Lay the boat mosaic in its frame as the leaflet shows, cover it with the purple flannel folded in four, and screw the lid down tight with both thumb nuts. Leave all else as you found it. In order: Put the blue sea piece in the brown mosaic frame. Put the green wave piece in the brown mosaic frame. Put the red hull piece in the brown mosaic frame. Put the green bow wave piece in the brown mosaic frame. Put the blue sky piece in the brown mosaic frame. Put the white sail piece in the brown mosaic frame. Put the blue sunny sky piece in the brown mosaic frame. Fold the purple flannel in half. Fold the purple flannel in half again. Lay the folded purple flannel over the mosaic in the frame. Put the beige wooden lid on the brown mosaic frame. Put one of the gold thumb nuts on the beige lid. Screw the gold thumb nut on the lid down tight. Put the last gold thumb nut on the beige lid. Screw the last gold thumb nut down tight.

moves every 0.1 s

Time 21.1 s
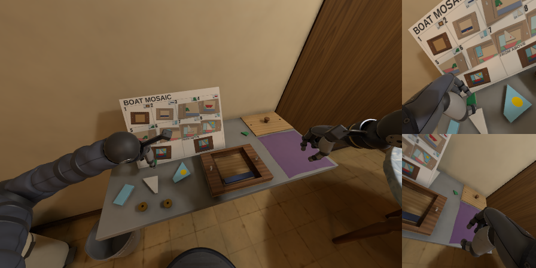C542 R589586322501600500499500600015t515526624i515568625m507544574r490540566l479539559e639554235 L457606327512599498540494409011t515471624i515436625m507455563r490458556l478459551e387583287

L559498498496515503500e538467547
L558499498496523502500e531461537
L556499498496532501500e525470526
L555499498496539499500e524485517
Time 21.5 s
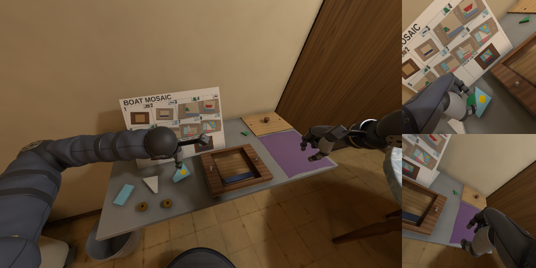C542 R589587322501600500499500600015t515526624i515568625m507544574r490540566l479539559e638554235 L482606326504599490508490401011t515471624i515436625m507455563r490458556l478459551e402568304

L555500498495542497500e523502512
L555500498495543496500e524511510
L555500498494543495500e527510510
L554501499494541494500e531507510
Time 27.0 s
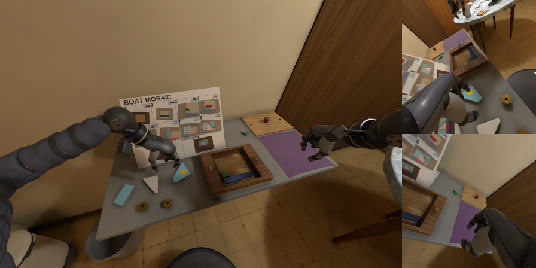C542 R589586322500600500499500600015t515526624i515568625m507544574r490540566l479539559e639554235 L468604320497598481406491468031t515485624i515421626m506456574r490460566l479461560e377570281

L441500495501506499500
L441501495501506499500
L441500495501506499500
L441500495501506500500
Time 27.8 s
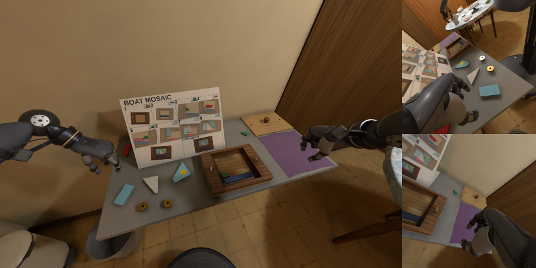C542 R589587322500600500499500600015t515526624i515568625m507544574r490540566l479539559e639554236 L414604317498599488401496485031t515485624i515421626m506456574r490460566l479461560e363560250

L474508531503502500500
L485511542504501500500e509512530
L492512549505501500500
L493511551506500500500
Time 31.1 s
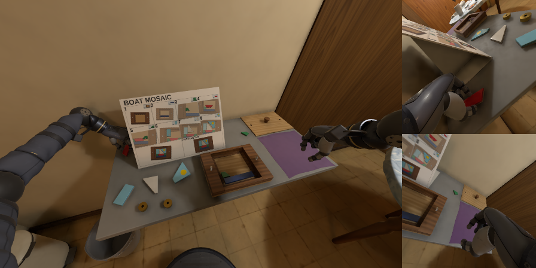C542 R589587322500600500499500600015t515526624i515568625m507544574r490540566l479539559e639554235 L407626361500600500401500487012t515474624i515438626m506456569r490460561l479460555e380575283

L500487499
L499479493t501488497m500500497r500499497l500499498
L498472486500499500500
L499471475500496500500m500500497l500499498
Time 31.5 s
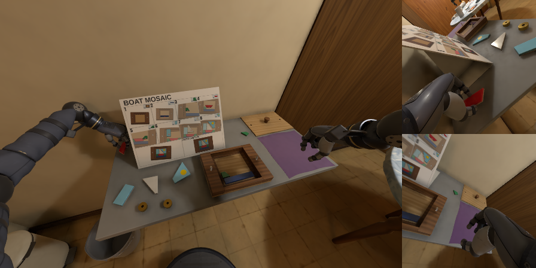C542 R589587322500600500499500600015t515526624i515568625m507544574r490540566l479539559e639554235 L406617358500600500401500487012t515474624i515438626m506456566r490459558l479460553e377572280

L501474465500492500500e474486462
L508479457500484500500m500499498r500499499l500499499e471482450
L516483452499477499500e473479442
L521484449499474499500e478473440
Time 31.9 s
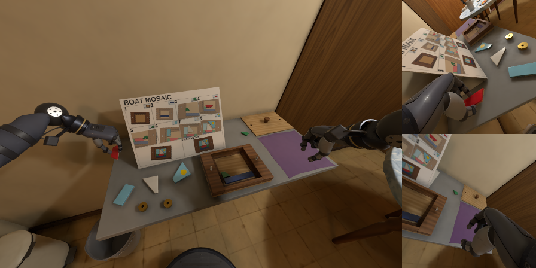C542 R589587322500600500499500600015t515526624i515568625m507544574r490540566l479539559e639554235 L409608343499600501405499469012t515474624i515438626m506455563r490459557l478459552e365565259

L523484449500472499500r500499499
L523486451500472499500
L522487456500475499500
L516490467500482499500
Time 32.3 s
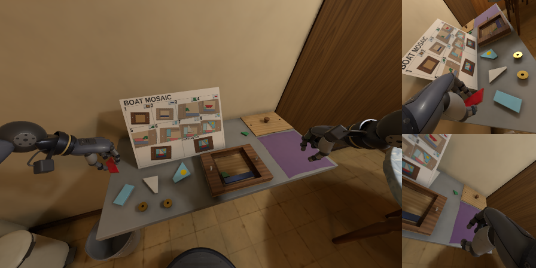C542 R589587322500600500499500600015t515526624i515568625m507544574r490540566l479539559e639554236 L419601319499600501428500430012t515474624i515438626m506455563r490458556l478458551e361551235

L510494479499488499500
L505497491499494499500
hold
hold
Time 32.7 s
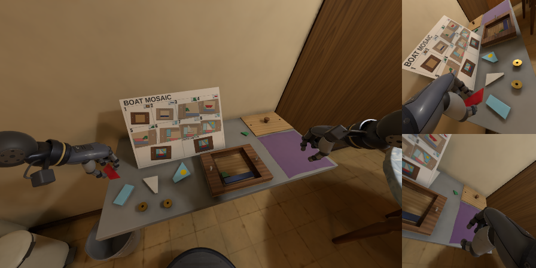C542 R589587322500600500499500600015t515526624i515568625m507544574r490540566l479539559e639554235 L422599313500600500436500423012t515474624i515438626m506455563r490458556l478458551e361548230

hold
L500500500
B500500493
B500500479
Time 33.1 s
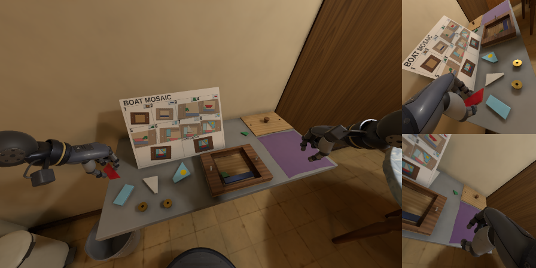C542 R589587322501600500499500600015t515526624i515568625m507544574r490540566l479539559e639554235 L422600313500600500436500423012t515474624i515438626m506455563r490458556l478458551e361548230

B500500463
R502500499 B500500451
L502500500 B500500441
B500500434
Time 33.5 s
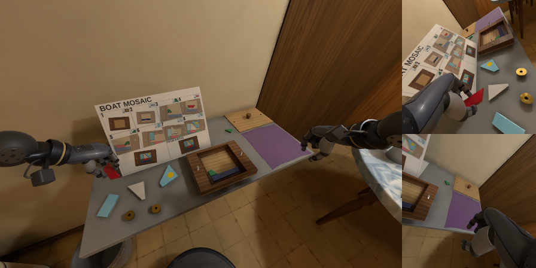C542 R589587322501600500499500600015t515526624i515568625m507544574r490540566l479539559e639554232 L422600313500600500436500423012t515474624i515438626m506455563r490458556l478458551e362548233

B500500429
L500499501 B500500428
B500500430
B500500436
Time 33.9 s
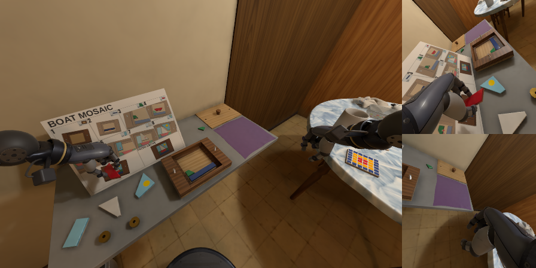C542 R589587322500600500499500600015t515526624i515568625m507544574r490540566l479539559e639554235 L423600314500600500436500423012t515474624i515438626m506455563r490458556l478458551e361548230

L500500499 B500500445
B500500456
L499500499 B500500469
R499500500 B500500484
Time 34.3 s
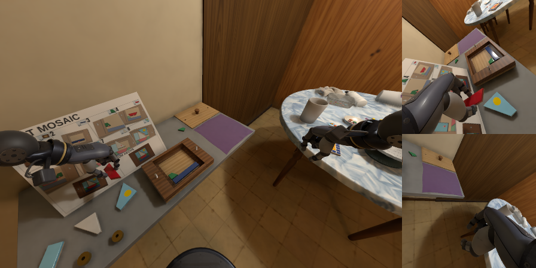C542 R589587322500600500499500600015t515526624i515568625m507544574r490540566l479539559e639554234 L423600314500600500436500423012t515474624i515438626m506455563r490458556l478458551e361548232

R498500501 L498500499
hold
hold
hold
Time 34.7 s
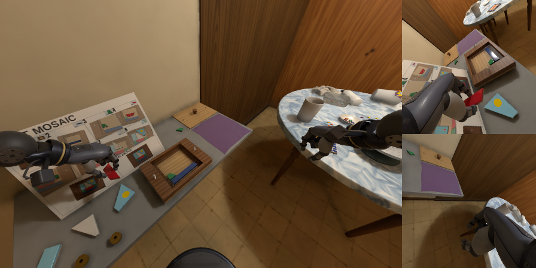C542 R589587322500600500499500600015t515526624i515568625m507544574r490540566l479539559e639554235 L422600313500600500436500423012t515474624i515438626m506455563r490458556l478458551e361548230

R501500500
hold
hold
L507501503499495499500
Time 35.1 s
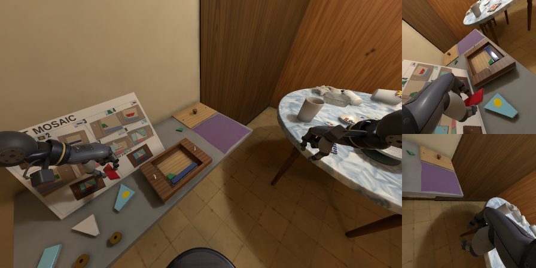C542 R589587322500600500499500600015t515526624i515568625m507544574r490540566l479539559e639554236 L422600313500600500437500422012t515474624i515438626m506455563r490458556l478458551e361548230

L516502505498488498500
L526503509496480498500
L534504512495473498500
L541505515494468498500
